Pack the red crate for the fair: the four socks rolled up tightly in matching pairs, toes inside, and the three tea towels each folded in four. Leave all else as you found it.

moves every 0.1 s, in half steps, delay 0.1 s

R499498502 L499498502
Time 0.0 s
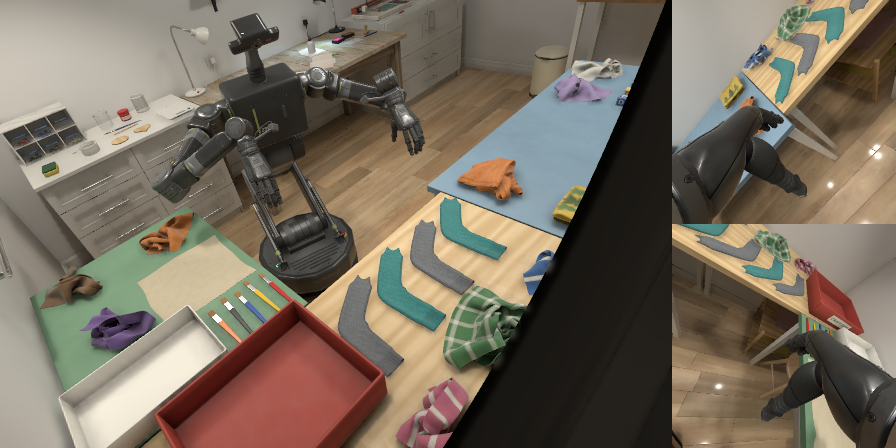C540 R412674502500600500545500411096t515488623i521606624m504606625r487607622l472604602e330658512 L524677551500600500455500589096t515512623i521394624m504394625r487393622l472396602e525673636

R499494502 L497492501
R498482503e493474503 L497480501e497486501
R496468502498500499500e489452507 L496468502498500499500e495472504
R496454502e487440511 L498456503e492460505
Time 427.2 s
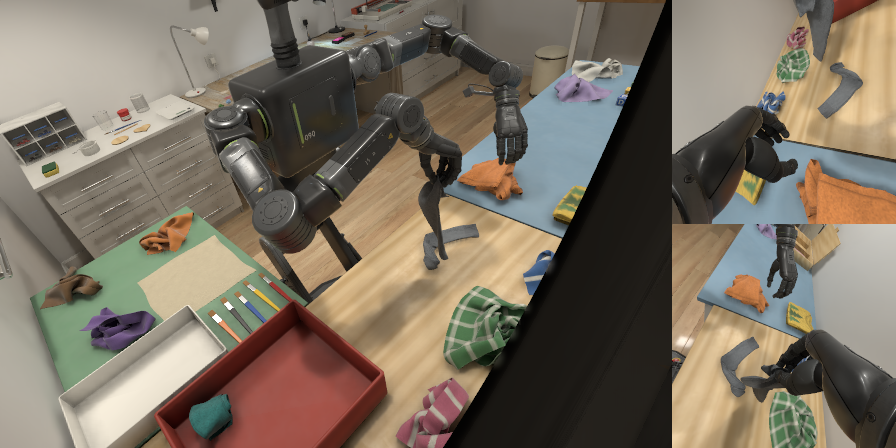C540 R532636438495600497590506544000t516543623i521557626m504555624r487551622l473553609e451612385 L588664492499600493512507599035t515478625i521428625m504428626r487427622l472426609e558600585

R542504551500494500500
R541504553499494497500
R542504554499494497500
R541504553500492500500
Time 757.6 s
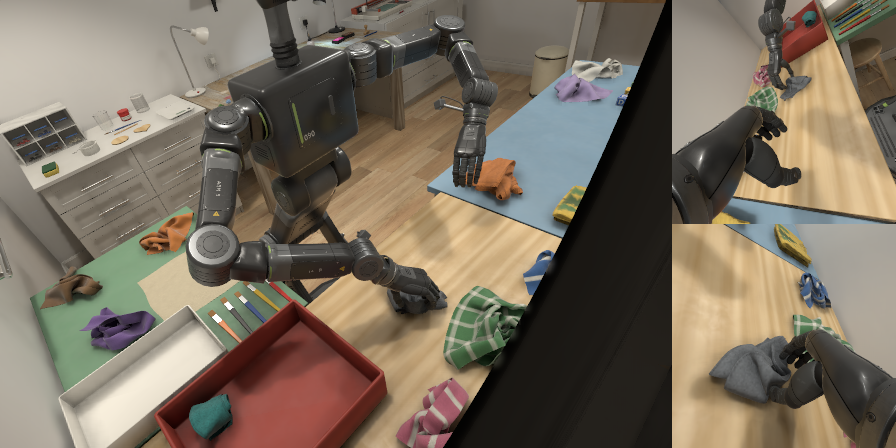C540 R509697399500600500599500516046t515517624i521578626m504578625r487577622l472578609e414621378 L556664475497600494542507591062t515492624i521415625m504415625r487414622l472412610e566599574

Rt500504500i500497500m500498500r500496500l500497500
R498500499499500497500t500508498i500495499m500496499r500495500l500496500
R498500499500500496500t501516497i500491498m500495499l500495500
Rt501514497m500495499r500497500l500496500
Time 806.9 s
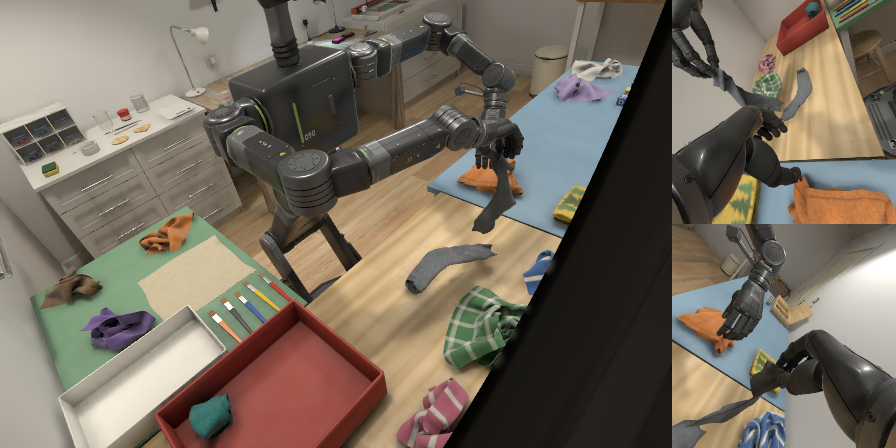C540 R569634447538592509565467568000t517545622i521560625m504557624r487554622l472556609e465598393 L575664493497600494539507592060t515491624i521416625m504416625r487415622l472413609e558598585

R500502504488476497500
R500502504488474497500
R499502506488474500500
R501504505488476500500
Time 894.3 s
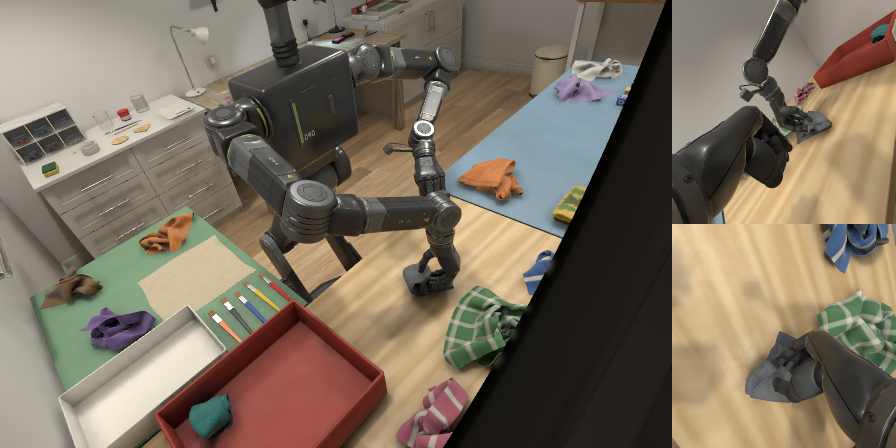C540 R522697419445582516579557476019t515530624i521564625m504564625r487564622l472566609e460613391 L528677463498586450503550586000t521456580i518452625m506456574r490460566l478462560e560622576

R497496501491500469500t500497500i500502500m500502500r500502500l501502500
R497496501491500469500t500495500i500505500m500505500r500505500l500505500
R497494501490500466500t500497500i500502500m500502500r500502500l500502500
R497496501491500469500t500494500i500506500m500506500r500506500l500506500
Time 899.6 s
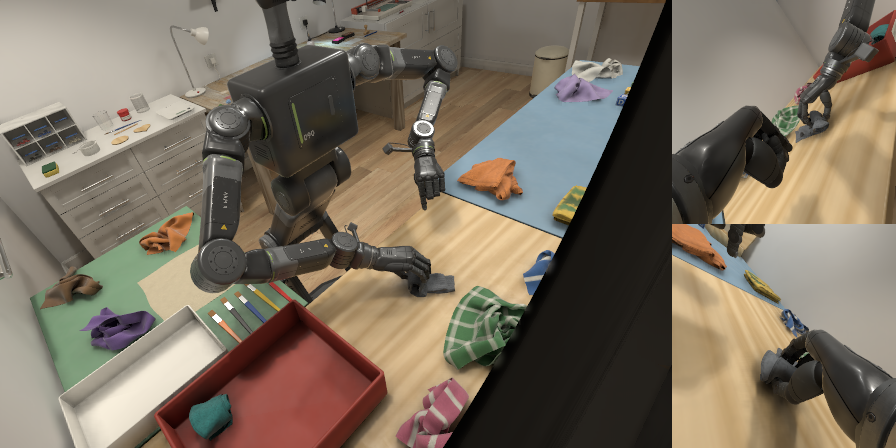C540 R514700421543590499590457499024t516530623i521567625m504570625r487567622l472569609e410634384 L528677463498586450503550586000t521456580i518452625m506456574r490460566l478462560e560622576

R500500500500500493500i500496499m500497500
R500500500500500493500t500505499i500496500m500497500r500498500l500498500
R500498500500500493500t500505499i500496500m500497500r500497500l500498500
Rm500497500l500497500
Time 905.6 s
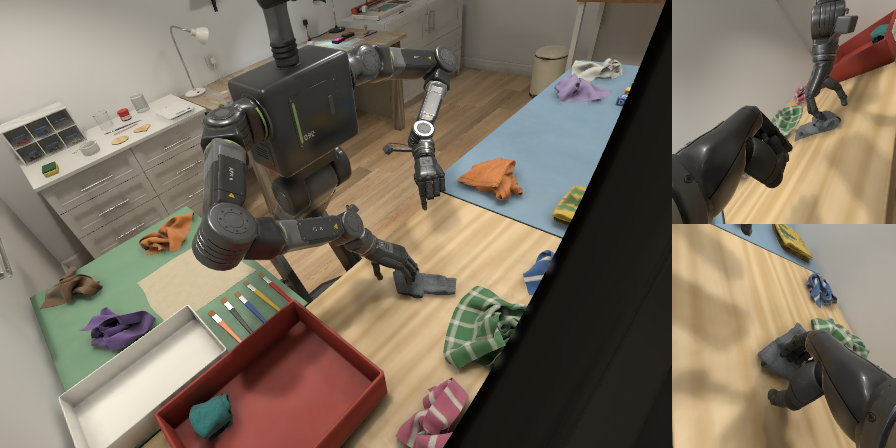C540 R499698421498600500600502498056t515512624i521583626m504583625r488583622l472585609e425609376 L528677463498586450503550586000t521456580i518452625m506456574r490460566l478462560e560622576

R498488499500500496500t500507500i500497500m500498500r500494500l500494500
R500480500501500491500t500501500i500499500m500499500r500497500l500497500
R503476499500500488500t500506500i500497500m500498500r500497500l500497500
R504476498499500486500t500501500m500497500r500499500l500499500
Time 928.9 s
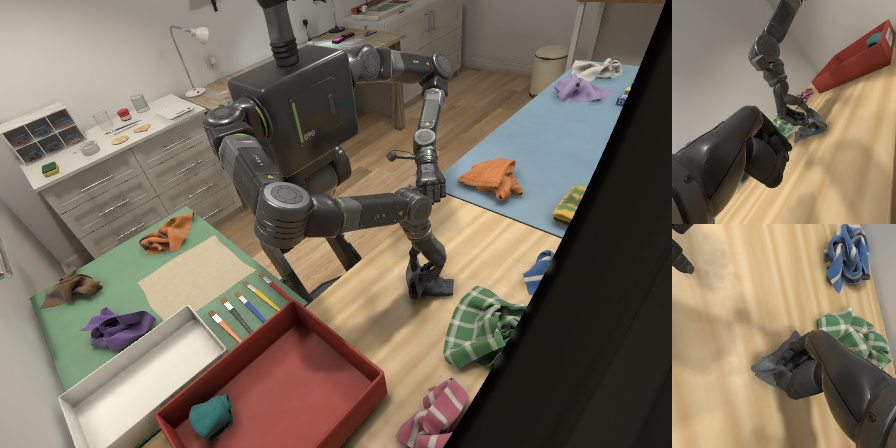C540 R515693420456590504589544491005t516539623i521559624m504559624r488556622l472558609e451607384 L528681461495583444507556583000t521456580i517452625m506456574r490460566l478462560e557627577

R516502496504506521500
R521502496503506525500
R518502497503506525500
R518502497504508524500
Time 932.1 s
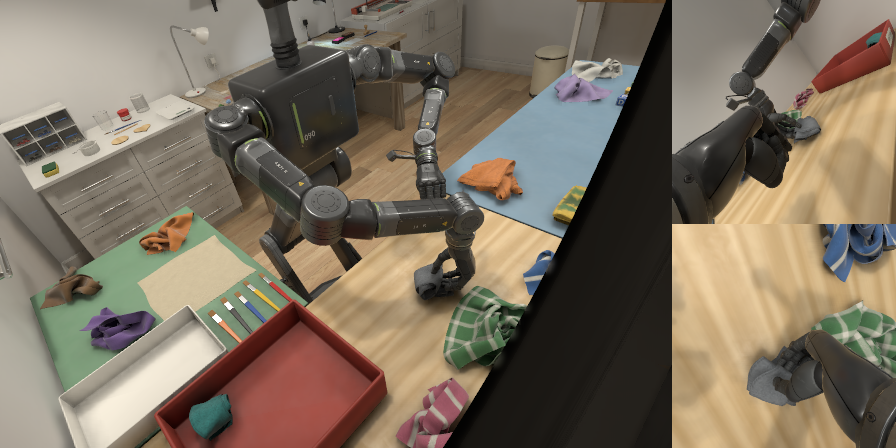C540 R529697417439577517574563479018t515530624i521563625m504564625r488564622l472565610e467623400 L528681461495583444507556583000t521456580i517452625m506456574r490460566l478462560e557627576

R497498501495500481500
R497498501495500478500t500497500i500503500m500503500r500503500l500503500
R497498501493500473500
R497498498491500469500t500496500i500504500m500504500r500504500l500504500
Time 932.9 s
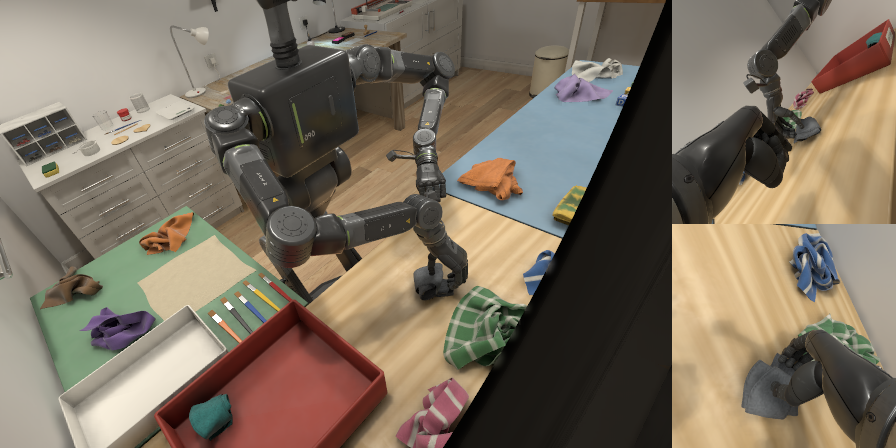C540 R530697416475597506593526473033t515523624i521571625m504571625r488572622l472573610e450625389 L528681461495583444507556583000t521456580i517452625m506456574r490460566l478462560e557627576

R498500499497500486500
R498500499
hold
hold
R496486500500500493500
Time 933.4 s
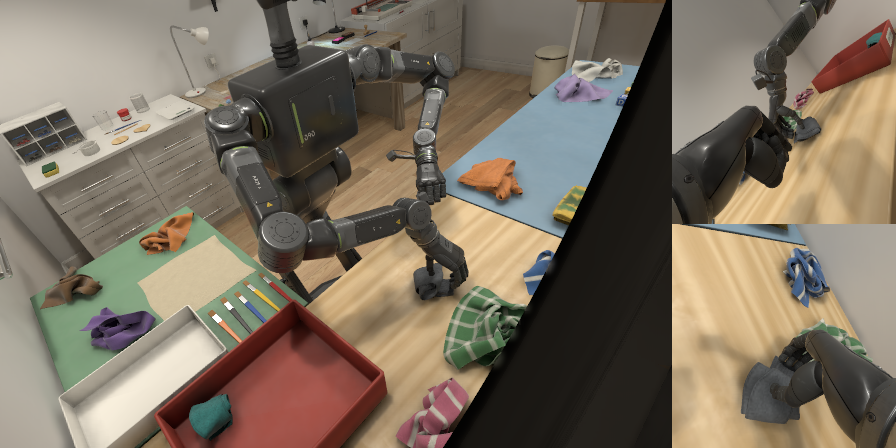C540 R530697416483598504595517473037t515521624i521573625m504573625r488574622l472575610e445627387 L528681461495583444507556583000t521456580i517452625m506456574r490460566l478462560e557627576

R493476500497500486500
R487474502495500481500e473492486
R485476505494500480500t500497500i500503500m500503500r500503500l500503500e468498488
R484480504494500480500t500496500
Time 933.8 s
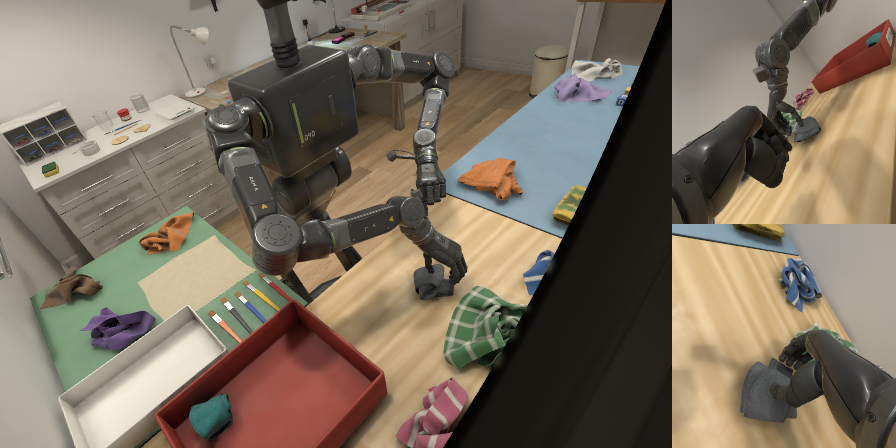C540 R530694417492600502596509473037t515521624i521573625m504573625r488574622l472575610e442626385 L528681461495583444507556583000t521456580i517452625m506456574r490460566l478462560e557627576

R480486506495500481500t500497500
R478488505497500482500t500496500i500504500m500504500r500504500l500504500
R478490505496500484500i500502500m500503500r500503500l500503500
R479494504495500481500t500495500i500505500m500505500r500505500l500505500
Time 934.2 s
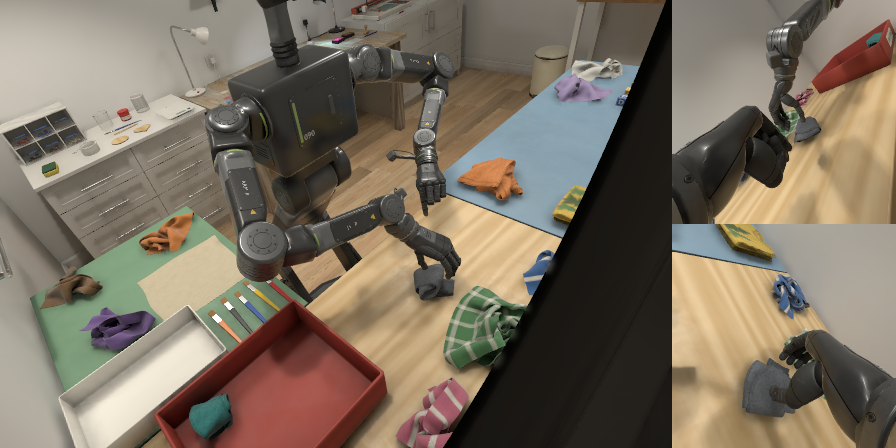C540 R527690418506600498596494472044t515517624i521576625m504577625r488577622l472579610e434628384 L528681461495583444507556583000t521456580i517452625m506456574r490460566l478462560e557627576

R478498505495500478500t500498500i500502500m500502500r500502500l500502500
R478500505493500477500t500495500i500505500m500504500r500505500l500504500
R478500505495500478500t500498500i500502500m500502500r500502500l500502500
R478502505495500481500t500494500i500505500m500505500r500505500l501503500
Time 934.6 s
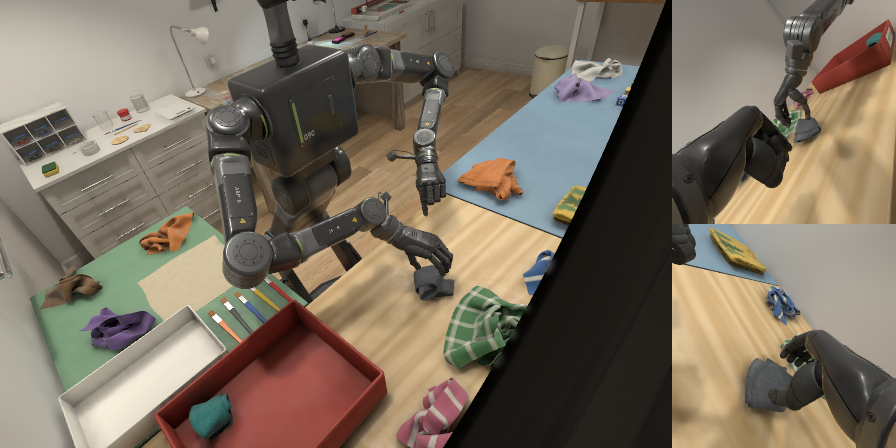C540 R523690419521598494594478473052t515513624i521581625m504581625r488581622l472584610e425634384 L528681461495583444507556583000t521456580i517452625m506456574r490460566l478462560e557627576

R481502505494500483500i500504500l501503500
R487502502l500503500
hold
hold
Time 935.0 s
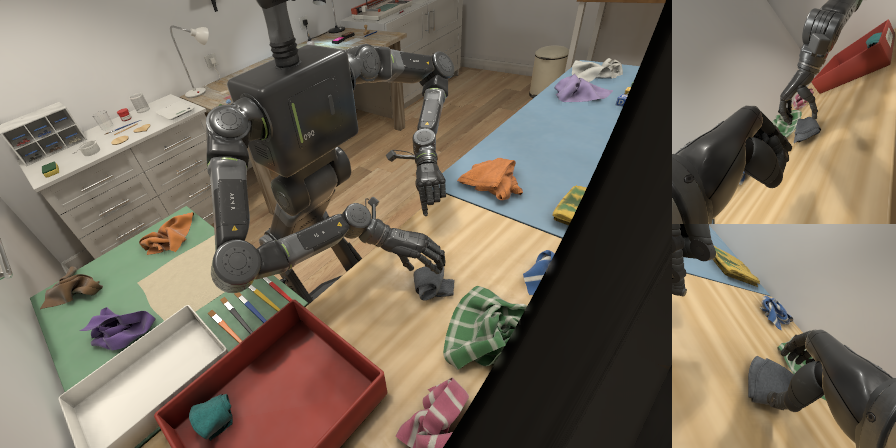C540 R520690420532594490590466474063t515508624i521586625m504585625r488586622l473588609e417638386 L528681461495583444507556583000t521456580i517452625m506456574r490460566l478462560e557627576

R500500500l500501500
Rt500498500i500502500m500503500r500503500l500502499
R501504494501498503500i500503500
R503508488503494507500i500502500
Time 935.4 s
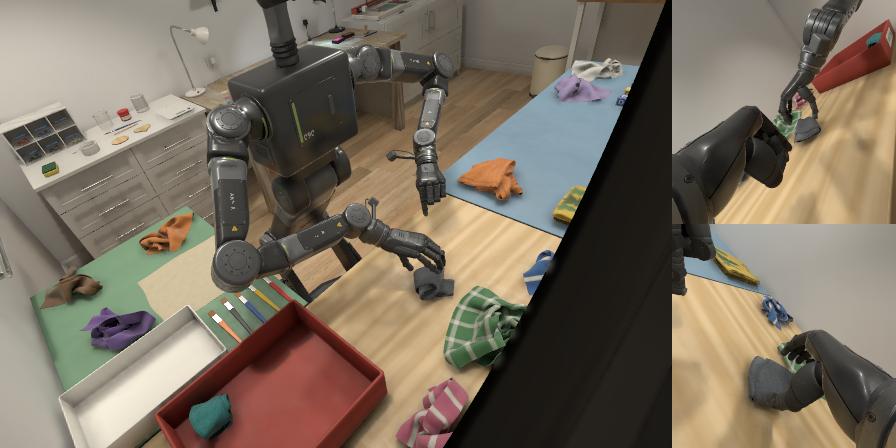C540 R520690420532594490591467474065t515507624i521587625m504587625r487587622l473588610e417638386 L528681461495583444507556583000t521456580i517452625m506456574r490460566l478462560e557627576

R503514483503492511500t500496500i500504500m500504500r500504500l500506498
R503518483503492514500e518472485
R503522490503494514500
R503524495503496511500
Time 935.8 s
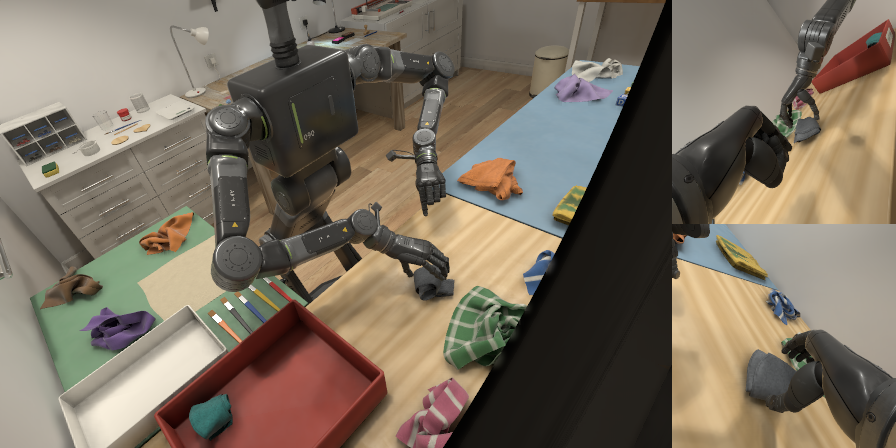C540 R520694417525597494594475478073t515503624i521591625m504591625r487592622l473592608e419634384 L528681461495583444507556583000t521456580i517452625m506456574r490460566l478462560e557627576

R501524498502498508500
R499524497501498505500
R500520500
R500514500501500503500t500502500i500497500m500497500r500498500l500498501
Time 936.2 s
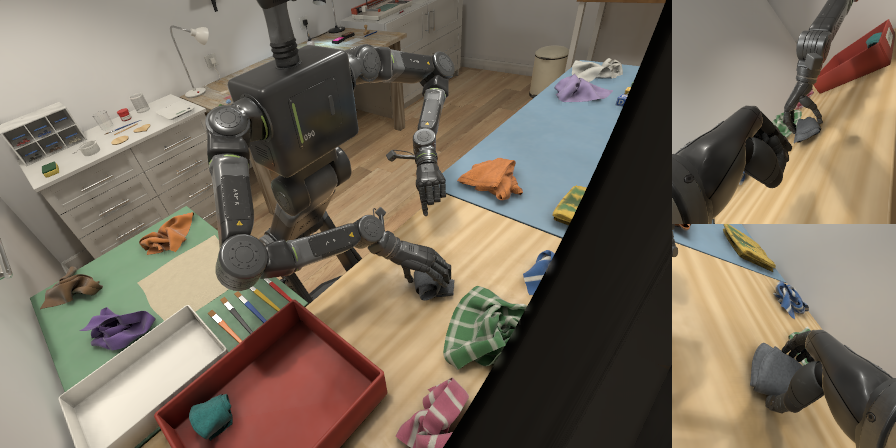C540 R521699416519598496596480480074t515503624i521591625m504591625r487592622l473594608e422634384 L528681461495583444507556583000t521456580i517452625m506456574r490460566l478462560e557627576

R500506500500500500500t501505500i500498500m500499500r500494500l500494502
R498502499t500503500m500498500r500499500l500498501
Rt500502500i500499500r500495500l500496501
R498500499499500497500t500506500i500496500m500497500r500495500l500496500
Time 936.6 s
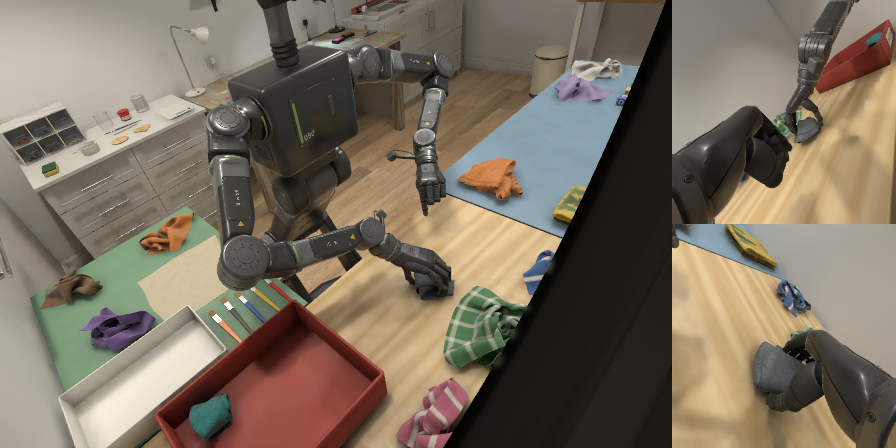C540 R521701416519598496596481480069t515506624i521589625m504590625r487589622l473590609e423635385 L528681461495583444507556583000t521456580i517452625m506456574r490460566l478462560e557627576

Rt501511500i500494500m500496500
R498500499499500497500t501513500i500493500m500496500l500497500
R498500499500502496500t501511500i500493500m500495500r500496500l500497500
R498498499500502496500t500509499i500493500m500494500r500495500l500495500
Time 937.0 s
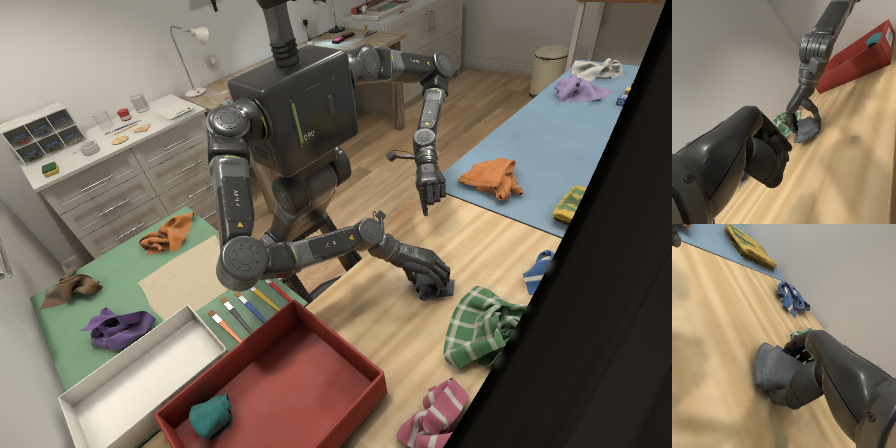C540 R521701416521598495596479480053t516516624i521583625m504586625r488583622l473585609e422636385 L528681461495583444507556583000t521456580i517452625m506456574r490460566l478462560e557627576

R498498499499500497500t500508499i500493500m500493500r500493500l500494500
R498500499499500497500t500507499i500493500m500493500r500493500l500494500
R498500499499500495500t500505499i500494499m500494499r500494500l500494500
R498498499499500495500t500504499i500495499m500495499r500494500l500494500
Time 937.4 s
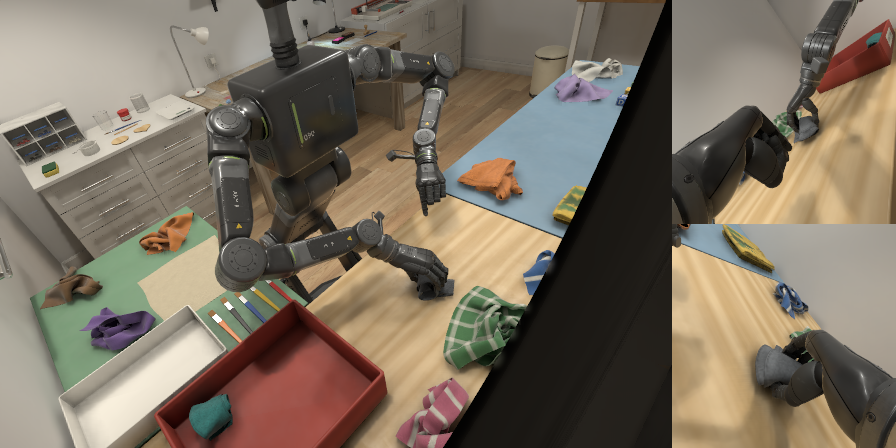C540 R521701416523597495595476480036t516525623i521575625m504578625r488576622l473578609e421637385 L528681461495583444507556583000t521456580i517452625m506456574r490460566l478462560e557627576

R500498500499500495500t500502500m500496500r500495500l500495500
R500498500499500495500i500498500
R497500501499500495500t500504500i500497500m500497500r500497500l500497500
R497498501500500493500i500496500m500497500
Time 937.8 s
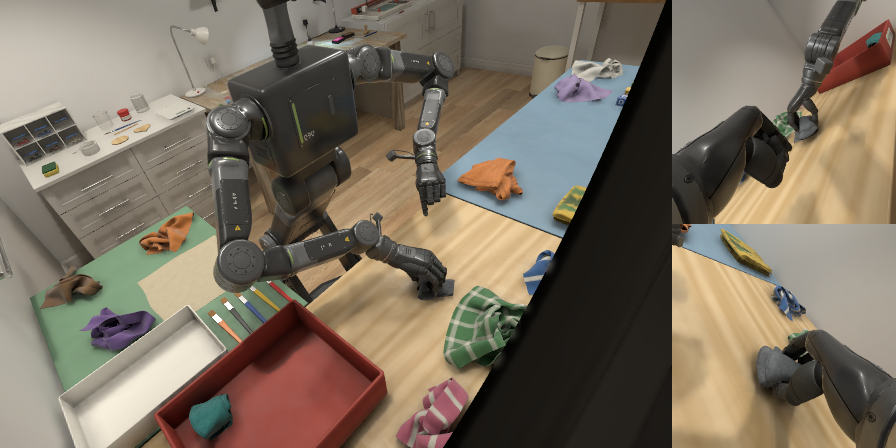C540 R521701416527596494594472480030t516527623i521571625m504573625r488570622l473572609e419638386 L528681461495583444507556583000t521456580i517452625m506456574r490460566l478462560e557627576

R498498499500500493500t500506499i500496500m500496500r500497500l500497500
R498498499500500493500i500497500r500497500l500497500
Rt500501500r500497500l500497500
Rt499499501m500499500r500497500l500497500
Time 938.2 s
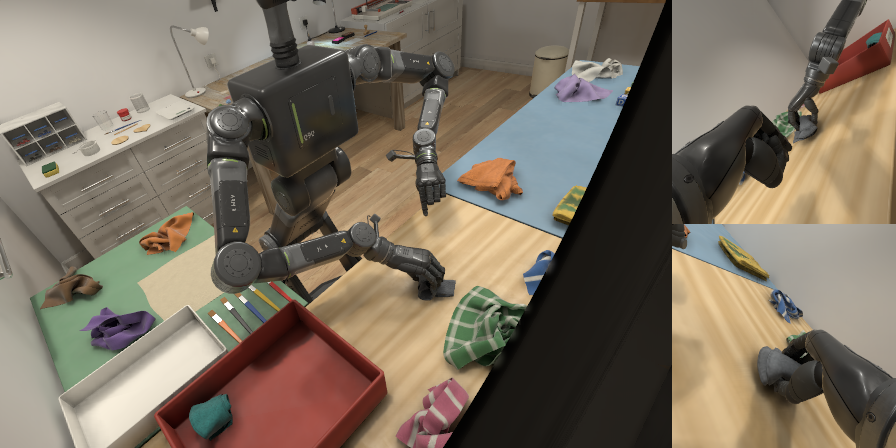C540 R521700416532595493592468480021t516532622i521567625m504569625r488567622l473568609e417640387 L528681461495583444507556583000t521456580i517452625m506456574r490460566l478462560e557627576

Rt499497501
Rr500498500l500498500
Rm500499500
Rt500499500i500500501
Rt500499500
Ri500501500r500499500
Rl500499500
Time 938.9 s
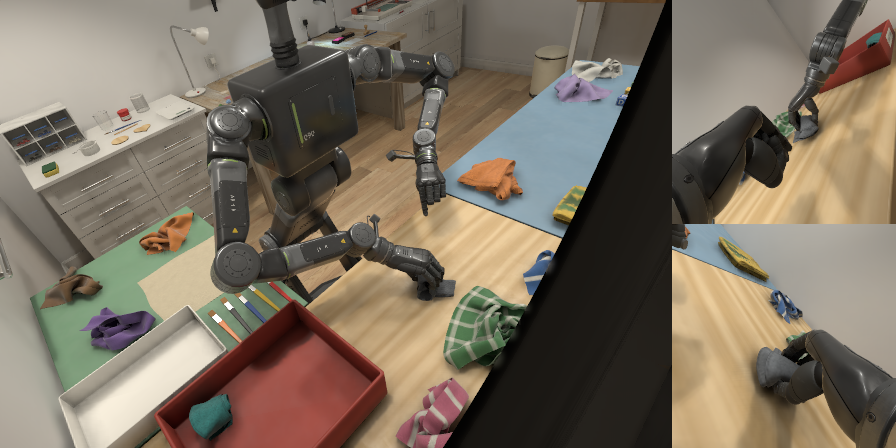C540 R521700416532595493592468480025t515528624i521568625m504568625r488563622l472565609e416640387 L528681461495583444507556583000t521456580i517452625m506456574r490460566l478462560e557627576

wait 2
Rt500504500i500497500m500499500
Rt501508499i500495500m500498500
Rt501510498i500494499m500497500
Rt501509498i500495499m500497500r500499500l500499500
Ri500496499m500497499r500498500l500498500
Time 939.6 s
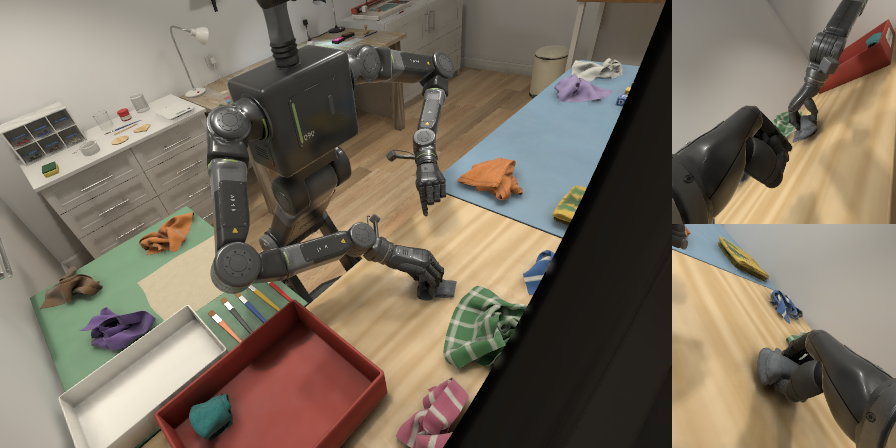C540 R521700417532595493592468480015t516535623i521564625m504566625r488563622l472564609e416640387 L528681461495583444507556583000t521456580i517452625m506456574r490460566l478462560e557627576

Rt500505499i500496499m500497499r500497500
R503498499501500503500l500498500
R507494497502500508500t500505499
R512486496502500515500i500496499m500498500
R516476493504502524500r500499500l500499500
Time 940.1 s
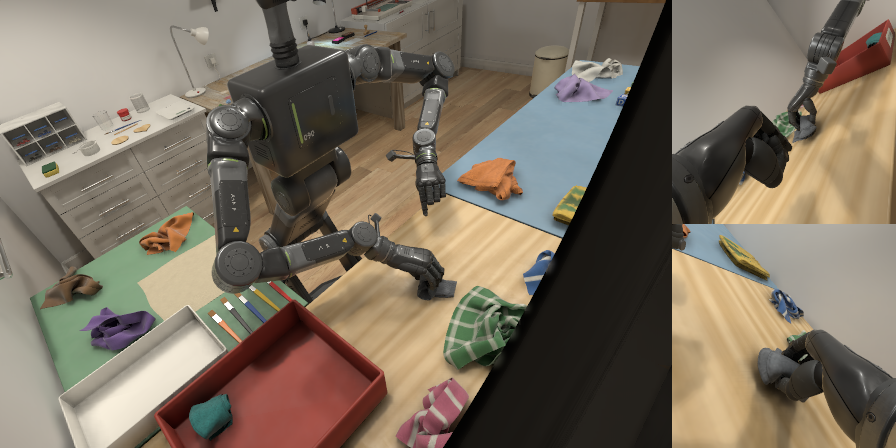C540 R521700416529595494593470480012t516536623i521563625m504564624r488560622l472562609e418639387 L528681461495583444507556583000t521456580i517452625m506456574r490460566l478462560e557627576

R516468493507502527500t500505498m500497500e558440477
R511464493508504530500t500506498i500495499r500498500l500499500
R503456490506506529500
R497446486506506525500l500499500
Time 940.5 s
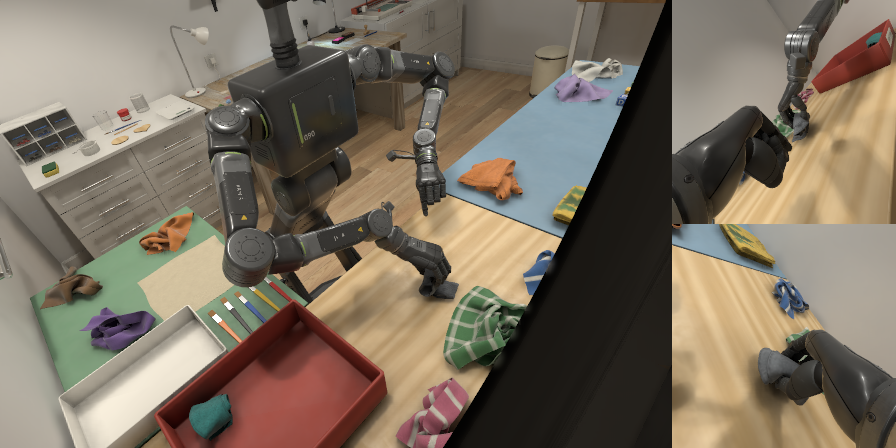C540 R524695415511599498597489477011t516536623i521562624m504562625r488559622l472561609e429628382 L528681461495583444507556583000t521456580i517452625m506456574r490460566l478462560e557627576

R488440481505508522500
R479436476506510520500t500507498i499496499m500498499
R475440471506512517500e497446486
R474450470504512516500
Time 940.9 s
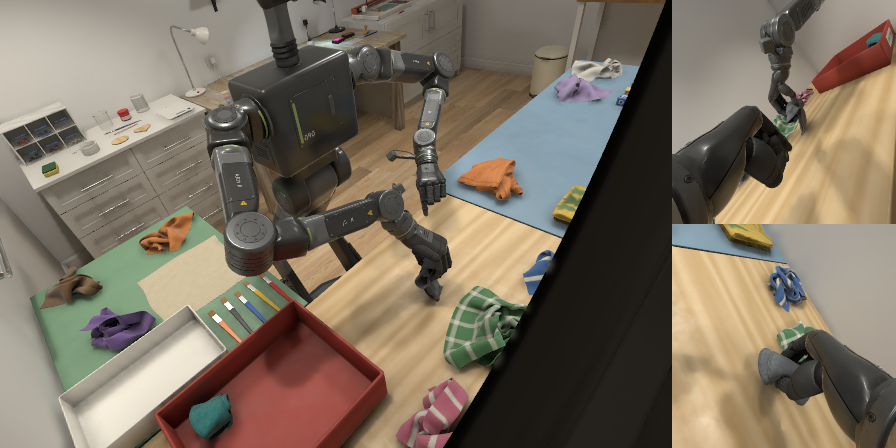C540 R521683412494600502596506471010t516536623i521561625m504562625r488558622l472560609e433617379 L528681461495583444507556583000t521456580i517452625m506456574r490460566l478462560e557627576

R472458474504510512500
R468462471504510509500l500499500
R466464468503512507500m500498500
R461466467502512504500
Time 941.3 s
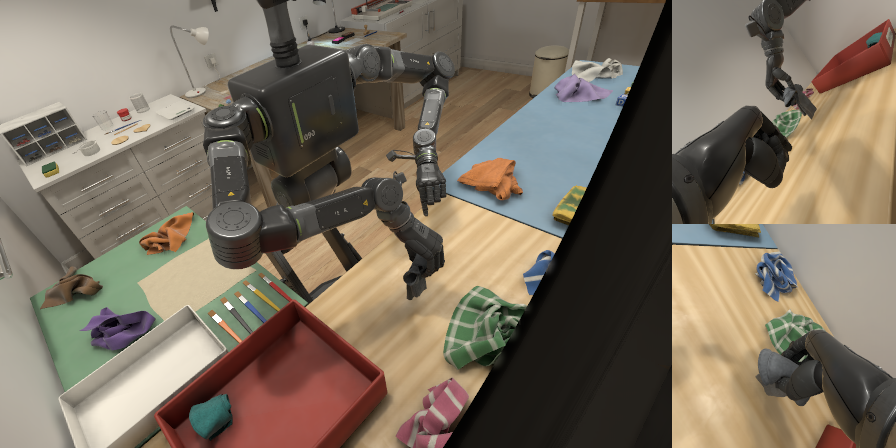C540 R515673406485599506592516464010t515536623i521561625m504562624r488558622l472560609e429609377 L528681461495583444507556583000t521456580i517452625m506456574r490460566l478462560e557627576

R458468465502512504500
R457470463501512505500i500495499r500499500
R454474460501512505500
R449478460502512504500t501508498e446478496
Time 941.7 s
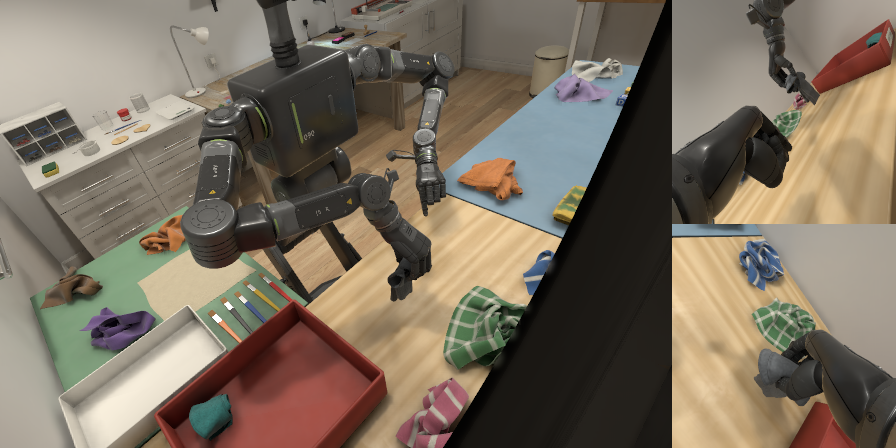C540 R507667399483598509588519456010t515536623i521561625m504562625r488558622l472559609e420605375 L528681461495583444507556583000t521456580i517452625m506456574r490460566l478462560e557627576

R448482459502510504500m500497499
R451486461501510505500r500499499
R459490468501508505500i500495499l500499500
R466494475502506504500t501509497
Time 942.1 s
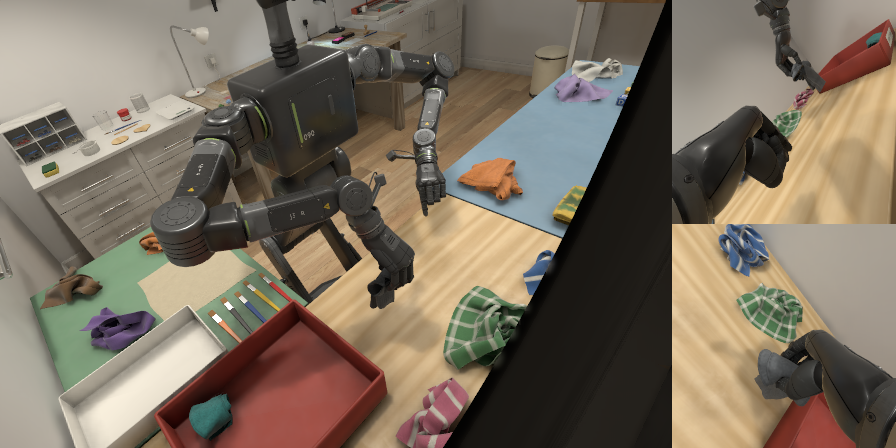C540 R496663390481597512583522450010t515536624i521560625m504561625r488557622l472559609e409602375 L528681461495583444507556583000t521456580i517452625m506456574r490460566l478462560e557627576

R479496485r500499500
R490498494
hold
hold
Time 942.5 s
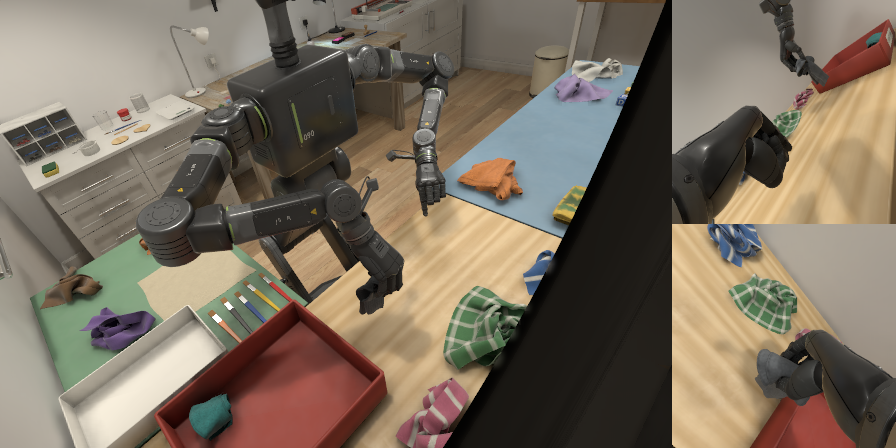C540 R491662387480597513582524448010t515536623i521560625m504561625r487557622l472558609e404601375 L528681461495583444507556583000t521456580i517452625m506456574r490460566l478462560e557627576

hold
R500498500500502500500
hold
hold
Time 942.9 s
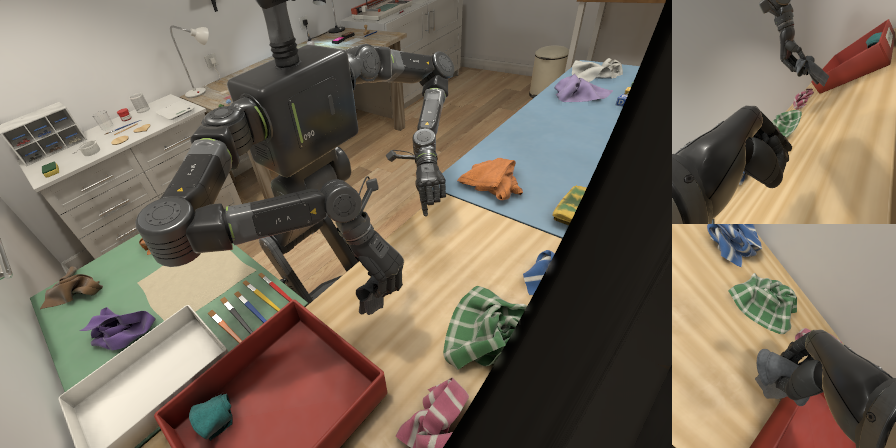C540 R491662387480597513581524447010t515536623i521560625m504561625r487556622l472558609e404601375 L528681461495583444507556583000t521456580i517452625m506456574r490460566l478462560e557627576

hold
hold
hold
hold
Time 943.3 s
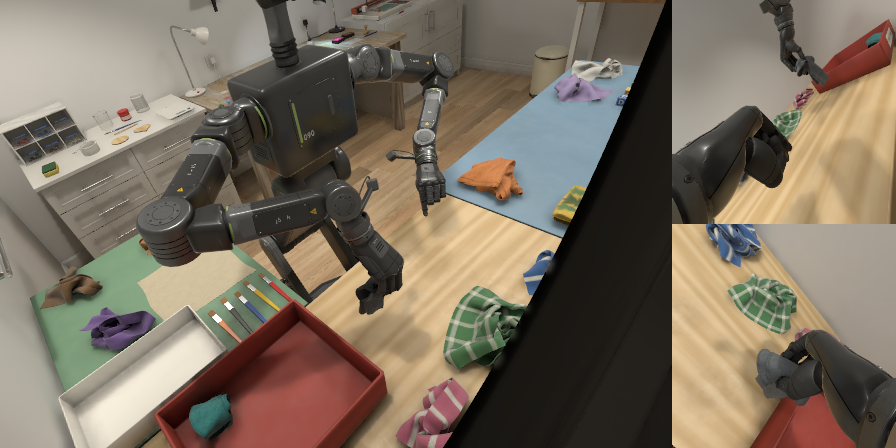C540 R491662387480597513581524447010t515536623i521560625m504561625r487556622l472558609e404601375 L528681461495583444507556583000t521456580i517452625m506456574r490460566l478462560e557627576

hold
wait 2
R487490490500502500500
R472480476500504500500
R456470464500506500500
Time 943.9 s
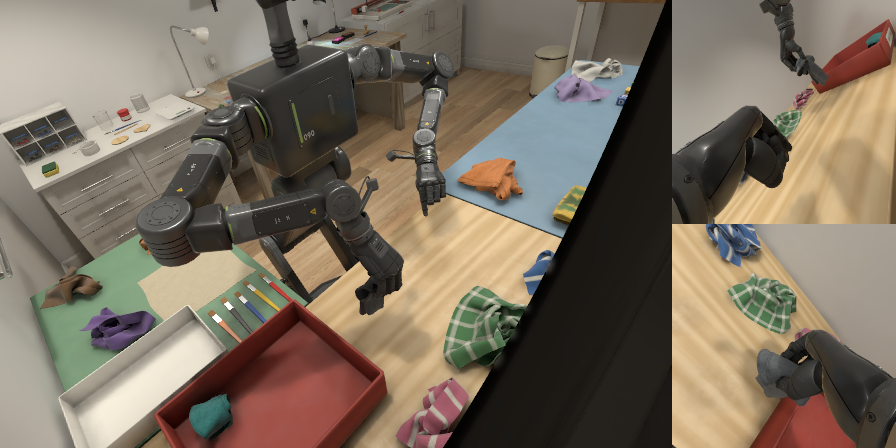C540 R490661386480597513581524447010t515536623i521560625m504561625r487556622l472558609e403601375 L528681461495583444507556583000t521456580i517452625m506456574r490460566l478462560e557627576

R445468455500508500500
R437474446500508500500
R432482438500506500500
R433488434499506502500e438488521
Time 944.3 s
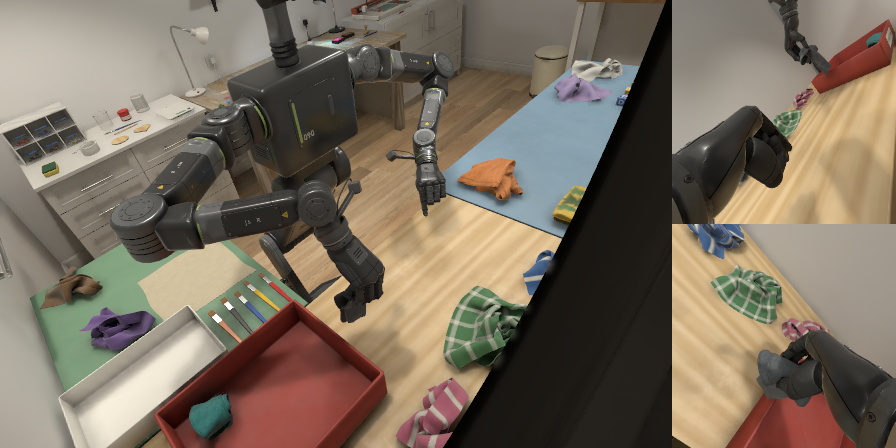C540 R479656377481597514578524442010t515536623i521560625m504561625r487556622l472558609e390599378 L528681461495583444507556583000t521456580i517452625m506456574r490460566l478462560e557627576

R432492431
R432494431502504501500
R431496428502504501500
R433496429500504500500
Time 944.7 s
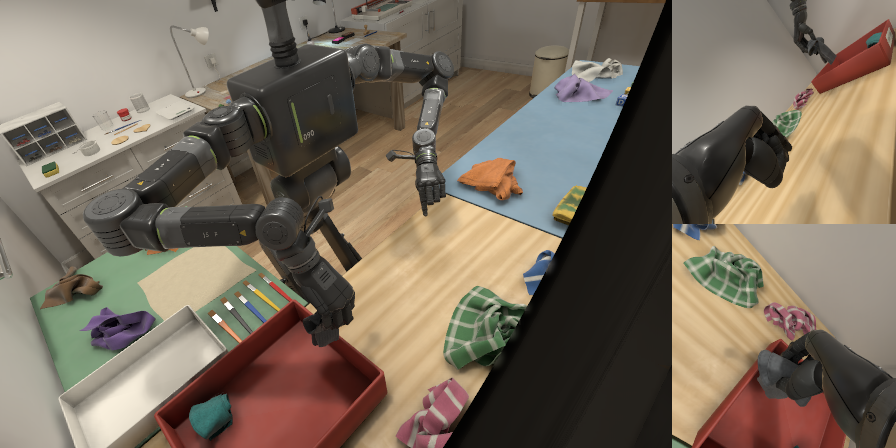C540 R465654362481597515576524440010t514536623i521560625m504561625r487556622l472558609e378597383 L528681461495583444507556583000t521456580i517452625m506456574r490460566l478462560e557627576

R434498428499504502500
R434498428499504502500
R435496426500504500500
R434498428500504500500
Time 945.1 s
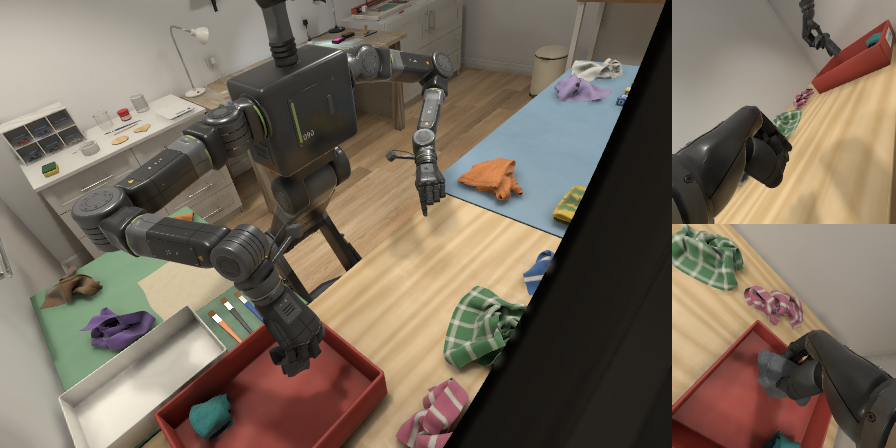C540 R450654347481597516574525438010t514536623i521560625m504561625r487556622l472558609e370597387 L528680461495583444507556583000t521456580i517452625m506456574r490460566l478462560e557627576

R436502429501504503500
R433510425502502504500
R433516422502502504500
R434526423503502507500
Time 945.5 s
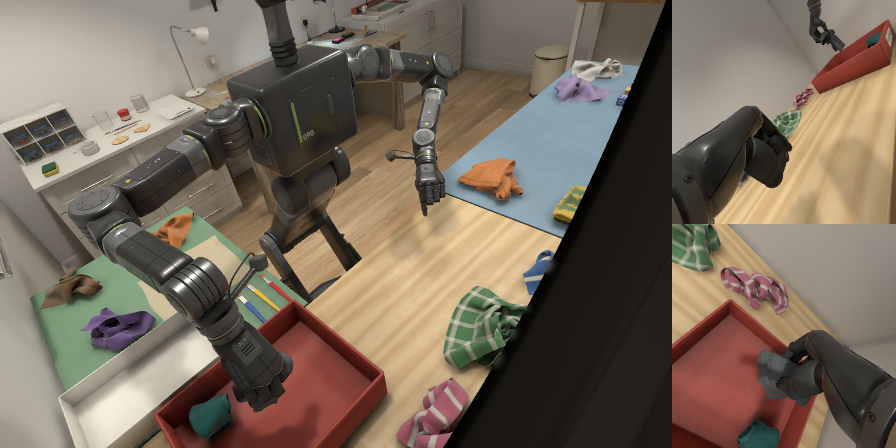C540 R436654331481597517573526436010t514536623i521560625m504561625r487556622l472558609e368598388 L528680461495583444507556583000t521456580i517452625m506456574r490460566l478462560e557627576

R443534428503502507500e531504479
R457544444505502508500e536504479
R470554456505502510500
R484574469509502512500
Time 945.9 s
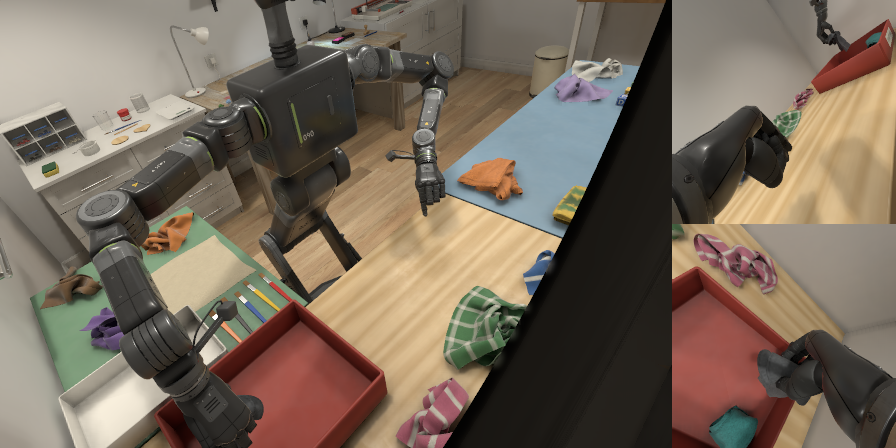C540 R423662316477595521571531436010t514536623i521560625m504561625r487556622l472558609e374599384 L528680461495583444507556583000t521456580i517452625m506456574r490460566l478462560e557627576

R491588480511502513500
R488574497512502514500
R483544513512502514500
R479526520511500516500
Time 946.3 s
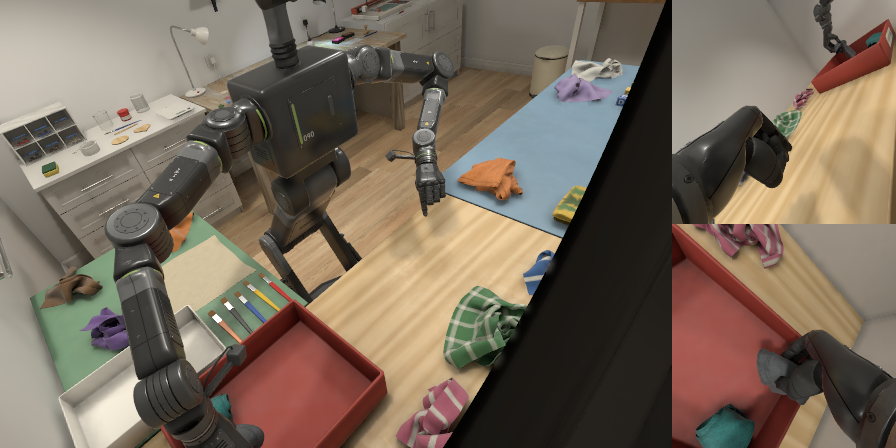C540 R420678312469590529566543439010t514536623i521560625m504561625r487556622l472558609e386605379 L528681461495583444507556583000t521456580i517452625m506456574r490460566l478462560e557627576

R479524523511500516500
R481526524512500514500
R482526522512500514500
R482526522514500515500
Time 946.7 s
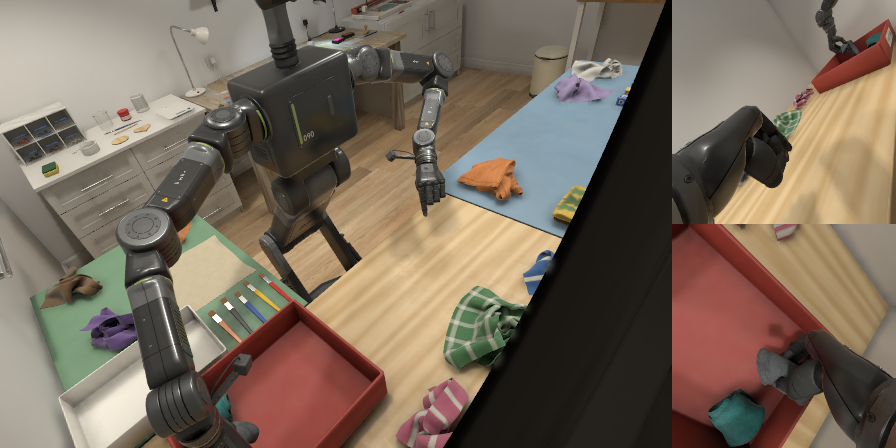C540 R414684317459583537561555443009t514536623i521560625m504561625r487556622l472558609e390607379 L528680461495583444507556583000t521456580i517452625m506456574r490460566l478462560e557627576

R482528522514500515500
R482528522514500515500
R482526522514500515500
R483524520514500515500
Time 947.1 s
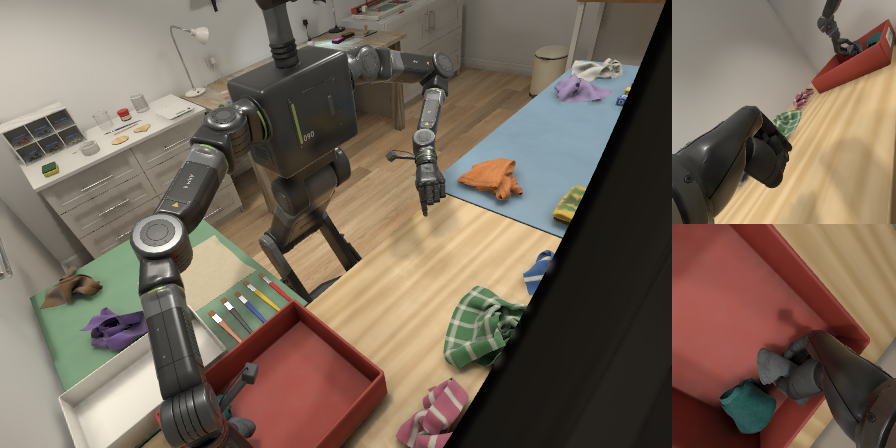C540 R410690322451574546554567449009t515536623i521560625m504561625r487556622l472558609e395611378 L528681461495583444507556583000t521456580i517452625m506456574r490460566l478462560e557627576

R484522519512500514500
R489518514510500511500
R491512511508500507500
hold
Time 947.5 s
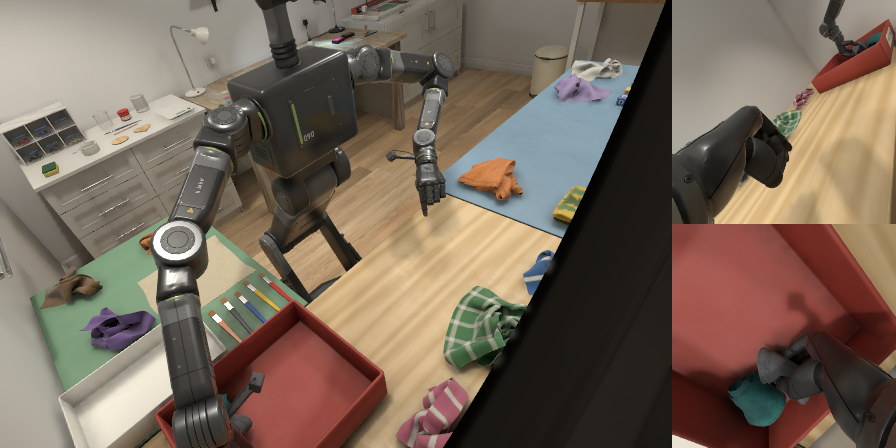C540 R406695325444565552547576456009t515536623i521560625m504561625r487556622l472558609e402616377 L528681461495583444507556583000t521456580i517452625m506456574r490460566l478462560e557627576

hold
hold
hold
hold
R501498503
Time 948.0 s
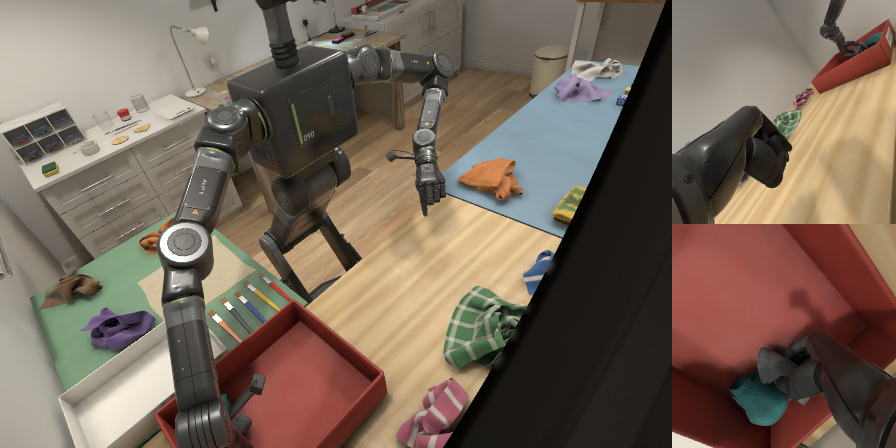C540 R406696326443563553546578457009t515536623i521560625m504561625r487556622l472558609e403617378 L528681461495583444507556583000t521456580i517452625m506456574r490460566l478462560e557627576

hold
R502496501
hold
R502498501
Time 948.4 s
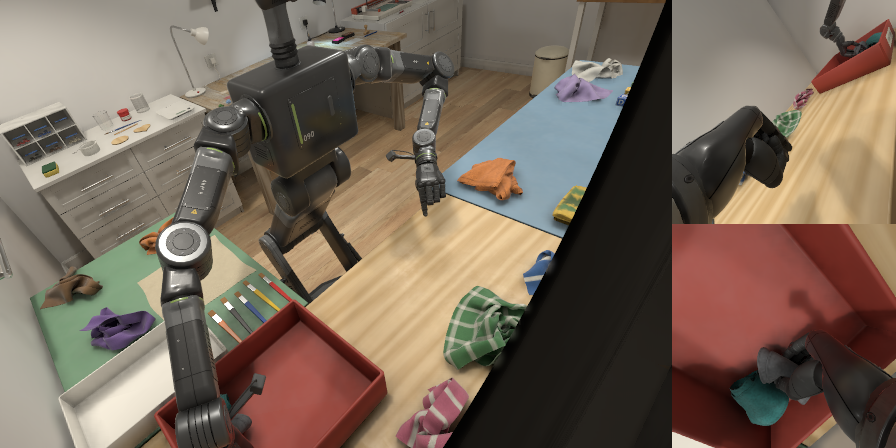C540 R406696326443563553546578457009t515536623i521560625m504561625r487556622l472558609e403617378 L528681461495583444507556583000t521456580i517452625m506456574r490460566l478462560e557627576

hold
Rt501508498
R503498499
R504498498497500498500
R503498499491500492500t501504499i500498499m500499500r500502500l500502500
R503494499485500486500t501497500i500502500m500502500r500506500l500506500
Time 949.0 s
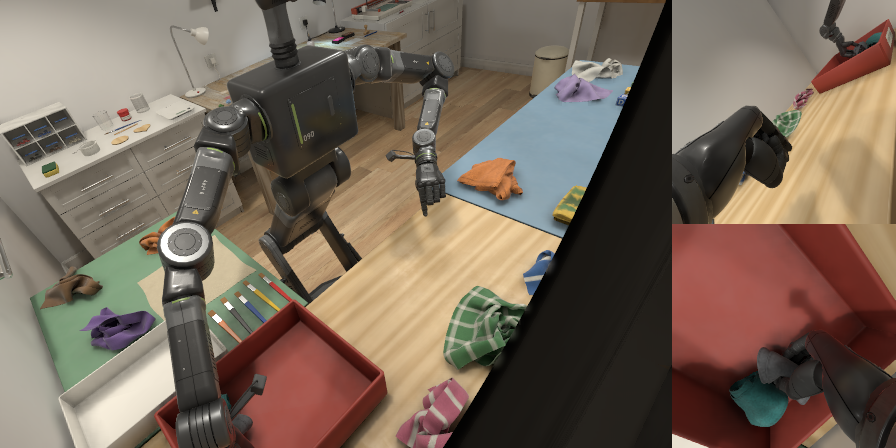C540 R406696326444564553547577457009t515536624i521560625m504561625r487556622l472558609e403617378 L528681461495583444507556583000t521456580i517452625m506456574r490460566l478462560e557627576

R502494501484500481500t500493500i500505500m500505500r500509500l500507500e435468507
R503494499484500481500t500494500m500503500r500507500l500507500
R503494499484500484500t500491500i500507500m500506500r500507500l500508500
R505494499484500484500t500496500i500504500m500503500r500504500l500505500
